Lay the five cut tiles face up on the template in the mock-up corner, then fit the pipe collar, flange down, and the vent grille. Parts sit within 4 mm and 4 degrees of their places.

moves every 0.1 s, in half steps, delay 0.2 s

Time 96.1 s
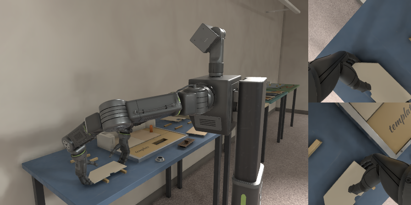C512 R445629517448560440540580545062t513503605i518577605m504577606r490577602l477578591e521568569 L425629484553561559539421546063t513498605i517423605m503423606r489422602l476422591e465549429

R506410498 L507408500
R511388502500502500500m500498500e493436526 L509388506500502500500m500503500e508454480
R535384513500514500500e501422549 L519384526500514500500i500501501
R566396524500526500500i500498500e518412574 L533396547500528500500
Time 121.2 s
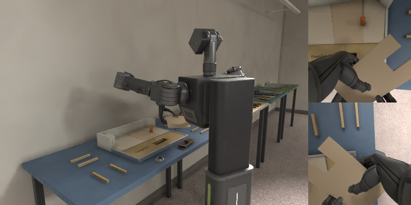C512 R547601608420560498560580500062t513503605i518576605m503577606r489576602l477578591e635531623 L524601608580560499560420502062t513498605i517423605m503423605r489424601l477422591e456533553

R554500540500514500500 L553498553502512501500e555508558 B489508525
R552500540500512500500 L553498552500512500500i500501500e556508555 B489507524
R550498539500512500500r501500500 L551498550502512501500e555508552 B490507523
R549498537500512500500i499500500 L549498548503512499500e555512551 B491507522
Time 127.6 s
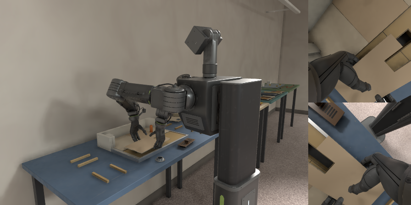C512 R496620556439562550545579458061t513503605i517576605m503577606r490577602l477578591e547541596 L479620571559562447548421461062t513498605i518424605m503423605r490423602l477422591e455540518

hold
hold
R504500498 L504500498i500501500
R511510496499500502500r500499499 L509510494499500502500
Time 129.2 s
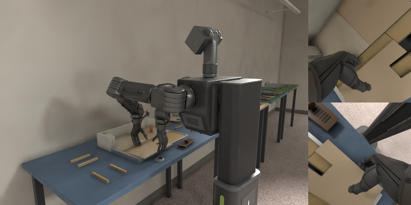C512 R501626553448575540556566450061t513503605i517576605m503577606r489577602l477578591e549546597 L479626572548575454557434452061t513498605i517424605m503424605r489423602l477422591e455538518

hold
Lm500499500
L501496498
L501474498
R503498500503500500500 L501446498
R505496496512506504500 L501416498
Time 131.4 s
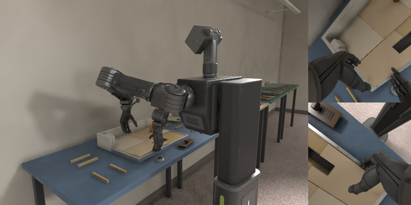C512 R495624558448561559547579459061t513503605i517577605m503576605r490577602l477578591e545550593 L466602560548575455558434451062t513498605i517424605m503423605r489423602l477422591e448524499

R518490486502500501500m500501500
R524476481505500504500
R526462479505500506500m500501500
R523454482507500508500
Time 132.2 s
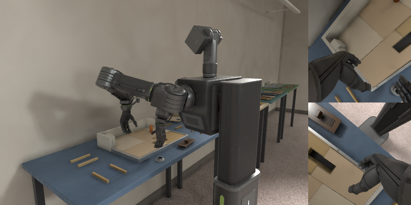C512 R499616555445557561543582463061t513503605i517577605m503576605r490577602l477578591e545546593 L466602560548575455558434451062t513498605i517424605m503423605r489423602l477422591e448524499

hold
hold
R504472501500498503500e505478504 L503498500500498500500
R506444505500494503500e511440508 L506496502500494500500
R525420526499480502500e538394523 L521496516501482498500
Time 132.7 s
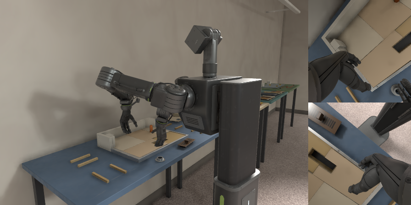C512 R499615554445556562543583463061t513503605i517577605m503576605r490577602l477578591e544544593 L466602560548575455558434451062t513498605i517424605m503423605r489423602l477422591e448524499

R546414555497466500500e580386550 L542494534500468497500
R574434591497452500500e633408582 L566496555499454494500
R594462618497442500500e678444599 L587496570498446493500
R606484635497436498500e715470596 L600496577499440492500
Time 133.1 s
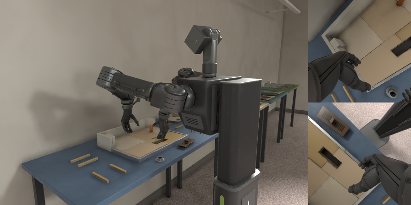C512 R503603559438556555546583468061t513503605i517577605m503576605r490577602l477578591e549532596 L469602563553575460562434458062t513498605i517424605m503423605r489423602l477422591e448524500

R610494640497434498500e738486576 L606498579499436492500
R608498639497434498500e751498548 L607498578502434491500
R605498636498432499500e757532520 L608496579502434491500
R604500638498432499500e748560493 L613496580502434491500
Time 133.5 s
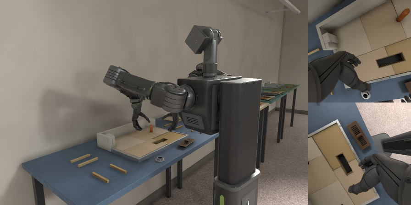C512 R518600579423557529555582484061t513503605i517577605m503576605r490577602l477578591e580524611 L485602577566572479569430480062t513498605i517424605m503423605r489423602l477422591e453524511

R604500641498430499500e722576471 L616498579501432488500e553514570
R605502644498430499500 L619498582503432490500e552522567
R602502644497428498500 L619498582503432490500e561520568
R599502644498428496500 L622498581503430490500e576512572
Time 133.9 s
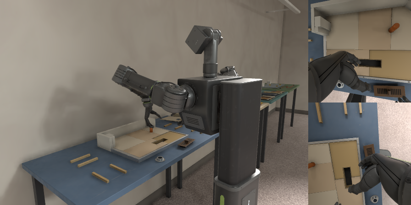C512 R534600601419558497558581505061t513503605i517577605m503576605r490577602l477578591e620530613 L503601591573568505568427506062t513498605i517424605m503423605r489423602l477422591e462524522

R597500640498428496500 L624498581503430490500
R592500634500432497500 L621498578504432491500e585520566
R584498621500436497500 L613498572504438491500e578536559
R567498598500448497500 L594498558506450492500e561544546
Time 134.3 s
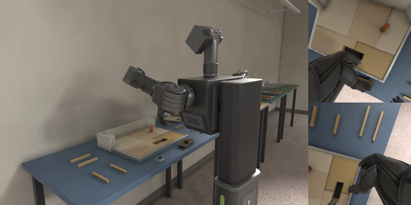C512 R550601623427559465553580526061t513503605i517577605m503576605r490577602l477578591e638537606 L522601605569565533558424529062t513498605i517424605m503423605r489423602l477422591e473526533

R549498572500460497500 L570498543505462494500e548540533
R529498542500476497500 L542496524504476495500e529532522
Le516518512
hold
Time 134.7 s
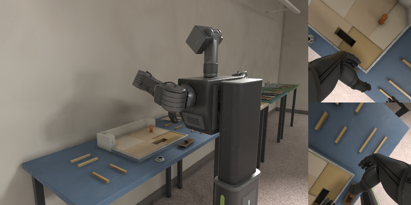C512 R562601638440559446545580539061t513503605i517577605m503576605r490577602l477578591e637538607 L537601616559561552545421542062t513498605i517424605m503423605r489423602l477422591e484531542

hold
hold
hold
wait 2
R498498496 L496500495
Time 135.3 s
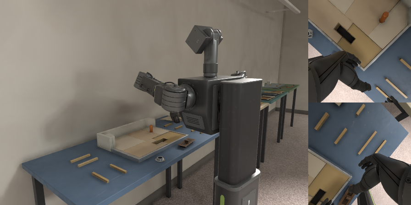C512 R563601640443560444544580541061t513503605i517577605m503576605r490577602l477578591e636537607 L539601617558560555543420543062t513498605i517424605m503423605r489423602l477422591e485533543

R496498495
hold
hold
hold
hold
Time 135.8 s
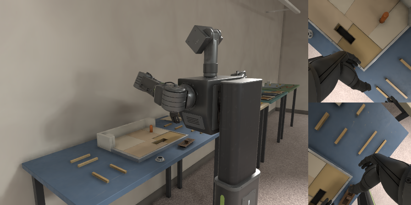C512 R562601639443560444544580541061t513503605i517577605m503576605r490577602l477578591e636537607 L538601617558560555543420543062t513498605i517424605m503423605r489423602l477422591e485533543

B503496501
B508490502
B515481503
B521474504
B527466505
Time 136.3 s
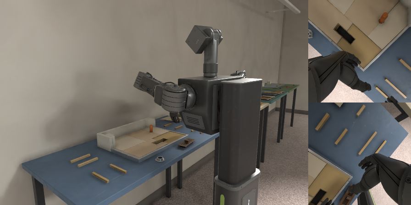C512 R562600641443560444544580541061t513503605i517577605m503576605r490577602l477578591e636537610 L538600618558560555542420542062t513498605i517424605m503423605r489423602l477422591e485533545

B532460507
B537454508
L500498497 B540451508
B543448509
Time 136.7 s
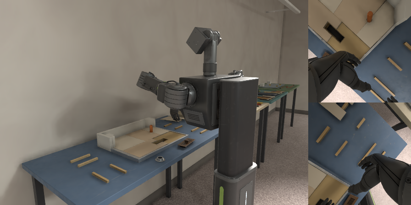C512 R564601658444560443543580542061t513503605i517577605m503576605r490577602l477578591e638537628 L540601635557560556542420543062t513498605i517424605m503423605r489423602l477422591e488533560

B544446509
B545444509
B544445509
B543447509
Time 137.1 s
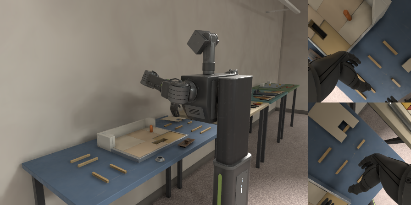C512 R565601685445560442542580543061t513503605i517577605m503576605r490577602l477578591e640537657 L542601661556560557541420544062t513498605i517424605m503423605r489423602l477422591e492533585

B540451509
B536455508
B532461507
B527467505
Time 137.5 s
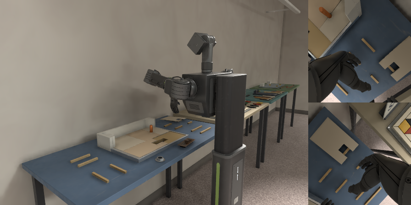C512 R567601713447560440541580544061t513503605i517577605m503576605r490577602l477578591e642537686 L544601689554560558540420546062t513498605i517424605m503423605r489423602l477422591e496533611

B521474504
B515481503
B508489502
hold
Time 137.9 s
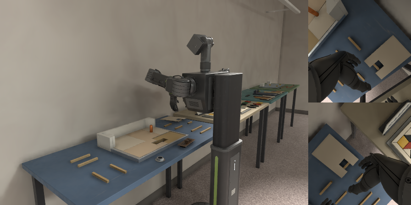C512 R567601731448560439540580544061t513503605i517577605m503576605r490577602l477578591e643537705 L544601707553560559539420546062t513498605i517424605m503423605r489423602l477422591e497533628

hold
hold
hold
R500502503
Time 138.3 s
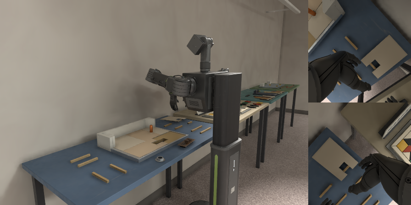C512 R567601734448560439540580545061t513503605i517577605m503576605r490577602l477578591e643537709 L544601709553560560539420546062t513498605i517424605m503423605r489423602l477422591e498533631

hold
hold
hold
R486500498506486503500t500496500i500503500m500503500r500503500l500503499 L503494484e493506496
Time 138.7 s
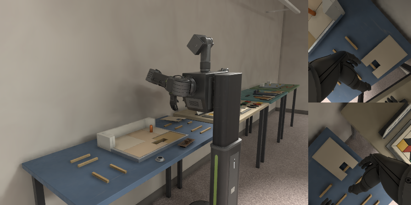C512 R567601735448560439540580544061t513503605i517577605m503576605r490577602l477578591e642537709 L544601710553560559539420546062t513498605i517424605m503423605r489423602l477422591e498533631

R472504504511472502500t500491500i500509500m500509500r500509500l500506497 L506492476e484508491
R451508510520452505500t500487499i500510500m500513500r500513500l500507497 L508490470e480512490
R437510513524440506500t500491498l500506497 L505490470e480512490
R428512514529432507500i500504499l499506497 L504492477e487510494
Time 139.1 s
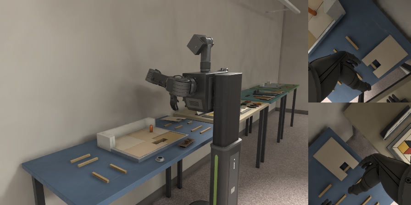C512 R565601735451561438537579548069t513499605i517580605m503580606r490580602l477580590e641537710 L545600708553560560539420546062t513498605i517424605m503423605r489423602l477422591e497533630

R426514514530428508500l499504498 Le496506499
R426514514530426508500
R426512514530426508500
R426512511532426507500
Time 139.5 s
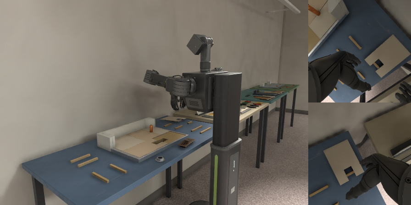C512 R555604737472569433514572568081t513490603i517588605m503590605r490590602l477587586e629536713 L546599705553560560539420546062t513498605i517424605m503423605r489423602l477422591e494534629

R424512510532426507500 L500498497
R424512510533424508500
R426514511532424510500
R427514510532424510500
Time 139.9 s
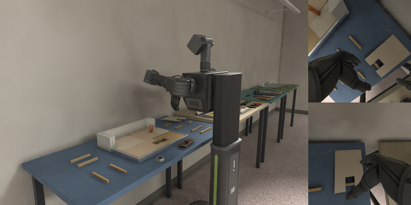C512 R544606740496579438480560578081t513490603i517589604m503590605r490590602l476588586e617537715 L546599705553560560539420546062t513498605i517424605m503423605r489423602l477422591e494534629

R430522509530428508500
R438544506526438507500
R453566504520452505500
R472574501513470504500e456538492
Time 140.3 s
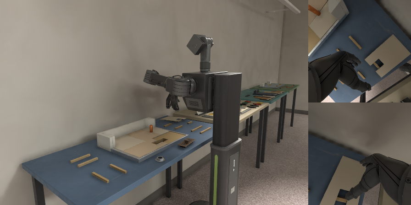C512 R533609743515588455446545571081t513490603i517589604m503590605r490590602l476588586e606540715 L546599705553560560539420546062t513498605i517424605m503423605r489423602l477422591e494534629

R487566499e467534495
R497544497
hold
hold
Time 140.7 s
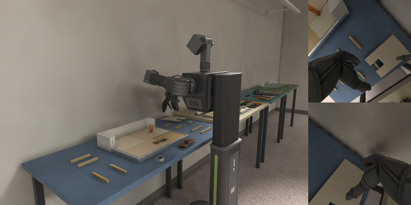C512 R527620744521592466431539561081t513490603i517589604m503590605r490590602l476588586e598545714 L546599705553560560539420546062t513498605i517424605m503423605r489423602l477422591e494534629

hold
hold
R500520497
R500540497
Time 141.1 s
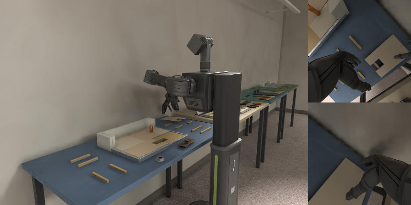C512 R527623744521592467430538561081t513490603i517589604m503590605r490590602l476588586e598547714 L546599705553560560539420546062t513498605i517424605m503423605r489423602l477422591e494534629

R500548497
R501542496501500501500
R505530494
R509520490
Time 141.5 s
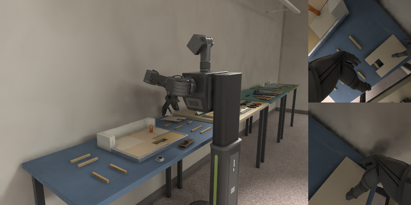C512 R527629744521592467430538561081t513490603i517589604m503590605r490590602l476588586e597550713 L546599705553560560539420546062t513498605i517424605m503423605r489423602l477422591e494534629

R515510484
R522504479
R527504476
R530504473m500497501
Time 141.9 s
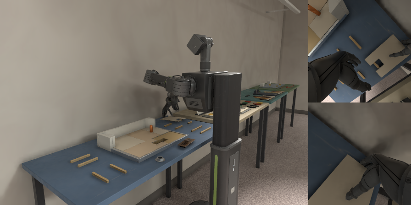C512 R528632743520593468430537561081t513490603i517589604m503592605r490590602l476588586e597551713 L546599704553560560539420546062t513498605i517424605m503423605r489423602l477422591e494534629

R531504471m500496501
R532504470
R532502470
R531502471m499496501
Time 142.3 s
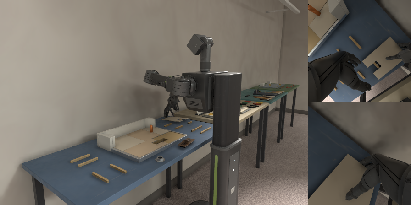C512 R532632740520593469430536561081t513490603i517589604m504592604r490590602l476588586e603550714 L546599705553560560539420546062t513498605i517424605m503423605r489423602l477422591e494534629

R531502471m499495501
R530502470
R530502470m500496502
R530502470
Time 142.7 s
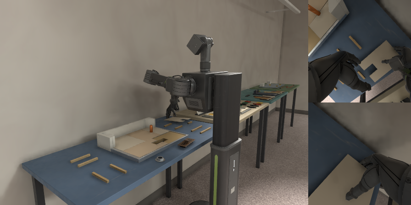C512 R537632736520593469430536561081t513490603i517589604m503590605r490590602l476588586e608548715 L546599705553560560539420546062t513498605i517424605m503423605r489423602l477422591e494534629

R531502471
R531502471m500498501e524490500
R531502471
R528502474
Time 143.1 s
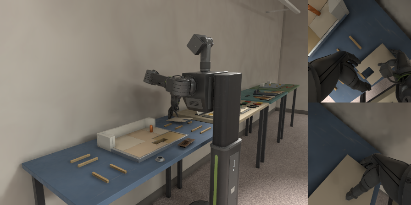C512 R541632732520593469430536561081t513490603i517589604m504589606r490590602l476588586e613547715 L546599704553560560539420546062t513498605i517424605m503423605r489423602l477422591e494534629

R516498485497500497500m499498500
R503490497495500493500m499499500
R492470506488500486500
R485448511483500480500
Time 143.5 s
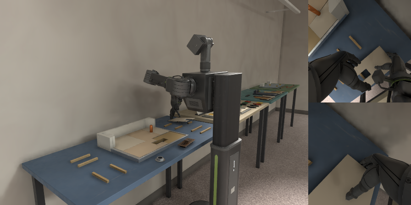C512 R545632729520593468430536561081t513490603i517589604m503588606r490590602l476588586e617545715 L546599705553560560539420546062t513498605i517424605m503423605r489423602l477422591e494534629

R485436508479500476500m501501500
R488438505480500477500
R492456500485500484500
R496474499m500501500
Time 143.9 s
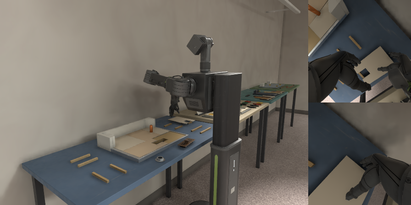C512 R543625731530587460434549558081t513490603i517589604m503588606r490590602l476588586e612543715 L546599705553560560539420546062t513498605i517424605m503423605r489423602l477422591e494534629

hold
hold
hold
hold
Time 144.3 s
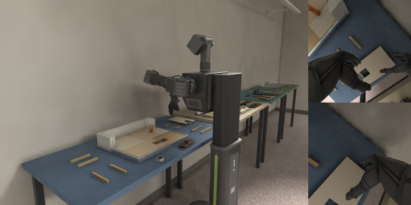C512 R542620731534583456437555555081t513490603i517589604m503589606r490590602l476588586e609542715 L546599705553560560539420546062t513498605i517424605m503423605r489423602l477422591e494534629

R500472497t500510501i500495501m500495499r500494500l500496502 L498498496500496500500
R500444497501506499500i500489501m500489499r500488500l500492504 L498498496500492500500e500510503
R503410500500518497500i500489501m500489500r500488500l500492504 L498498496500488500500e497514500
R510396501496532496500t500505500i500495500m500494500r500495500 L497500495499488499500
R520416505491550495500i500501500m500499500r500497500 L497504495497492500500e496522499
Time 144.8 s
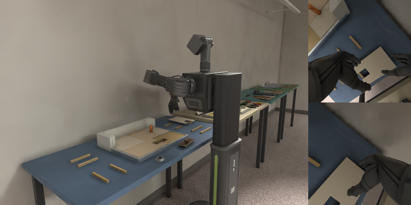C512 R542615731534583455438555556071t513498604i517581606m503582605r490582602l476582589e609541715 L546599705552560561538420547062t513498605i517424605m503423605r489423602l477422591e494534628

R532448507487564494500t500509501i500498500m500498500 L496508496494498500500
R540480509485574492500t500501500i500498500e534488498 L494510497493504502500e501532501
R544496510484578494500e537494498 L493512502493508502500e504532504
R546502509483578492500t500497500 L493512505495508503500e506532505
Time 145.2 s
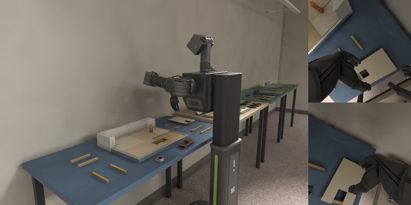C512 R545603732522580444457559568061t513504605i517578606m503578605r490577602l476579590e614535715 L545600704549562561536421550062t513498605i517424605m503423605r489423602l477422591e493537628

R547504507483580492500 L493512505495508506500e510530509
R548506506481580494500 L493510507495508506500e515528511
R550506504483580495500 L493510510495508506500e518524510
R551506503481578497500 L495512514495508506500e525518517
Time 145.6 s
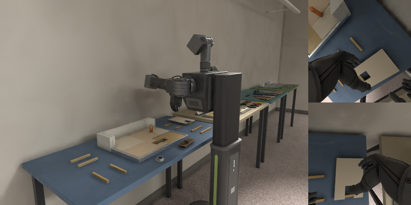C512 R552603733497574432491567573062t513502605i517577605m503577605r490577602l476579590e621534714 L544602705551565557539424551062t513498605i517424605m503423605r489423602l477422591e494542629

R552508501481578497500 L498512517496508507500
R554512500479578497500 L498518520498508509500
R552520499480576498500 L500526521499508507500
R544548496483562498500e538520491 L500554518499508507500e535550515
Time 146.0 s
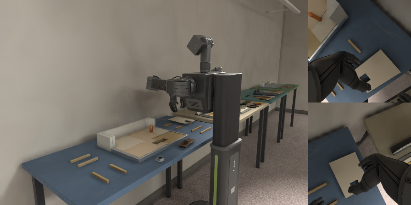C512 R559605734468567433523574563062t513502605i517577605m503577605r490577602l476579590e631536713 L543604708551568552545427552062t513498605i517424605m503423605r489423602l477422591e497545631

R531576496487544499500e518528498 L499578513e532568510
R517584496493524499500e500534503 L499584504e526574504
R508574497497512500500 L499574499e520566499
R503546497 L500548497501500501500e514546499
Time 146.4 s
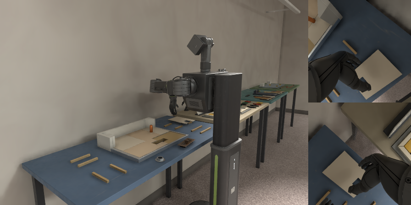C512 R565613734447561441541579545062t513502605i517577605m503577605r490577602l476579590e638539711 L543613711551570550549429550062t513498605i517424605m503423605r489423602l477422591e502550634

hold
hold
hold
hold
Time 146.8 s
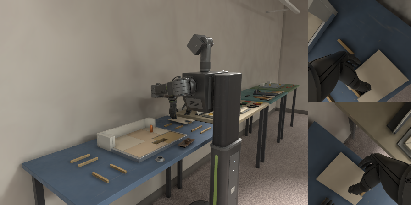C512 R565620735445560442543580543062t513502605i517577605m503577605r490577602l476579590e638543711 L543621711551571550550429550062t513498605i517424605m503423605r489423602l477422591e504559633

hold
R500518494 L501516499
R497534492 L503532500
R498544490 L504542501
R497542492 L504540501
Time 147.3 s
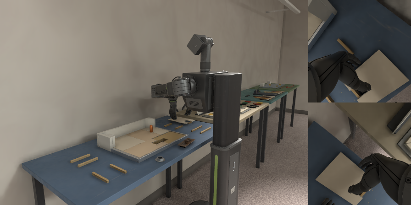C512 R565622734445561442543580543062t513502605i517577605m503577605r490577602l476579590e637543711 L543622711550571550550429550062t513498605i517424605m503423605r489423602l477422591e505559634

R497536492 L503536500
R497528492 L503530500501500499500e517530496
R494518489 L506520503507498493500e507530493
R489508485 L507508504511498488500e497530489
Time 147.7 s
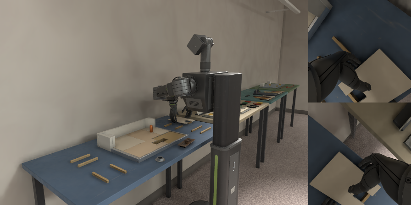C512 R565629733445560442543580543062t513502605i517577605m503577605r490577602l476579590e635546712 L544629712550571550550429550062t513498605i517424605m503423605r489423602l477422591e508563634

R485504481 L507502507513498485500
R482504481 L509500508515498484500
Rm500502500 L507500507i500498500
R492502490497500500500i501501500
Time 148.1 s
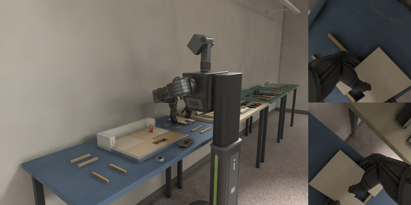C512 R563630732445561443543579543061t513502605i517576606m503575605r490577602l476579590e634546712 L545630713554565554545424547061t513498605i517425606m504425605r489423602l477422591e507567632

Rm500503501 L504502504504500496500i501498500
Lm500498500
Ri500502500m500504501 Lm500497500
Rm500504500
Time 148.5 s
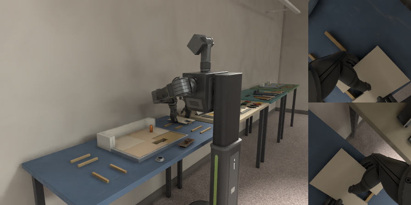C512 R562630731446561443544579543061t513502605i518576606m503575605r490577602l476579590e633546713 L545630714556561556542421545061t513498605i518424606m503425605r489423602l477422591e506568631

R497496495 L501496499
R497484495i500502499 L501484499i500497499
R498470493m500504499 L501470499m500496500
R500454494 L501454499m500498500
R500434494m500499500 L501434496i500501500m500501500
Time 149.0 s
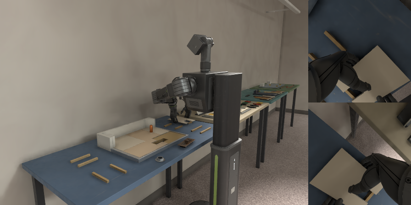C512 R562630731446561442544579543062t513502605i518577605m503577606r490577602l476579590e633546713 L546630714556561556541421545062t513498605i518423605m503424605r489423602l477422591e506568631

R500410494i500499500m500497500 L500410494
R497392489i500498501e525464490 L497392489r500501499
R490380478500502500500r499499501 L492380479i500502501e461426495
R480394450500504500500i500497501 L478394453500504500500e439428478
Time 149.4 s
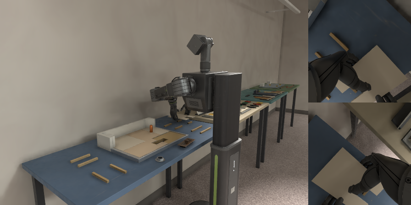C512 R562621730445560442543580542064t513502605i518579604m503578605r490577602l476579590e636543712 L546621714556560556541420544064t513498605i518421605m503423605r489423602l477422591e503564631

R464424417500506500500r500499500 L462424420500506500500i500503501e414432452
R453458388500506500500 L448458394500508500500e402448433
R446480371500508500500i500497500 L438480377500510500500r500500501e398464416
R443490366499508501500 L436492370499510499500i499502500e401480403
